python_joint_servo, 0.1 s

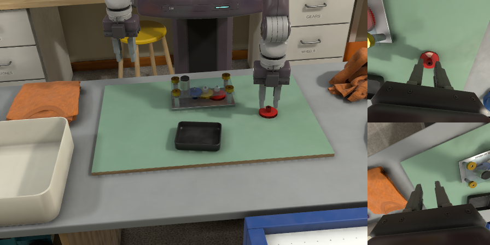R joints 6 8 35 110 1 26 -3, 366 -220 913, 0 1 -100, 8 100 1, 32. L joints 1 39 30 85 0 26 -5, 471 193 812, 0 0 -100, 6 100 0, 28. Torso joints 693. Base. Camera 1485 22 1493, -80 -6 -59, -4 100 -5
right.servo_j([0.107, 0.141, 0.617, 1.928, 0.019, 0.457, -0.045])
right.gripper.move(0.032)
left.servo_j([0.011, 0.678, 0.525, 1.487, 0.008, 0.449, -0.079])
left.gripper.move(0.028)
torso.move(0.693)
base.move(0.000, 0.000, 0.000)

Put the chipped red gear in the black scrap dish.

right.servo_j([0.107, 0.141, 0.617, 1.928, 0.018, 0.457, -0.044])
left.servo_j([0.012, 0.706, 0.535, 1.475, 0.002, 0.424, -0.076])
